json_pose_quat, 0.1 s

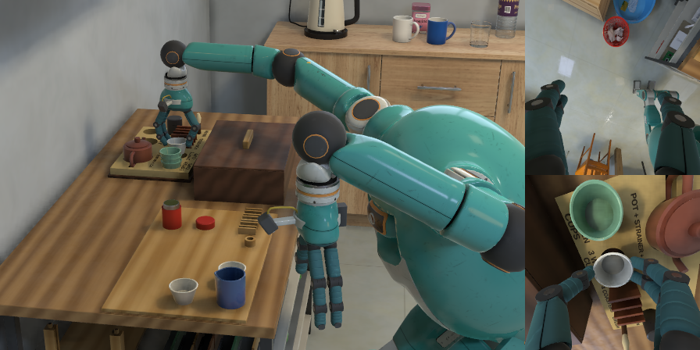R 496 -640 71, 0 0 -100, 84 -54 0, 46, tips 0 -32 145, 12 31 147, -12 31 147. L 424 454 243, 0 0 -100, 0 -100 0, 126, tips 0 75 145, 12 -74 147, -12 -74 147. Base. Camera 720 1471 876, -19 -90 -39, -98 21 0
{"right": {"position": [0.496, -0.640, 0.071], "rotation": [0.001, 0.877, 0.481, -0.001], "gripper": 0.046, "thumb": [0.000, -0.032, 0.145], "index": [0.012, 0.031, 0.147], "middle": [-0.012, 0.031, 0.147]}, "left": {"position": [0.424, 0.454, 0.243], "rotation": [0.001, 1.000, 0.000, 0.000], "gripper": 0.126, "thumb": [0.000, 0.075, 0.145], "index": [0.012, -0.074, 0.147], "middle": [-0.012, -0.074, 0.147]}, "base": [0.000, 0.000, 0.000]}

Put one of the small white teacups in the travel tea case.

{"right": {"position": [0.495, -0.642, 0.065], "gripper": 0.031, "thumb": [0.000, -0.023, 0.144], "index": [0.012, 0.023, 0.145], "middle": [-0.012, 0.023, 0.145]}}
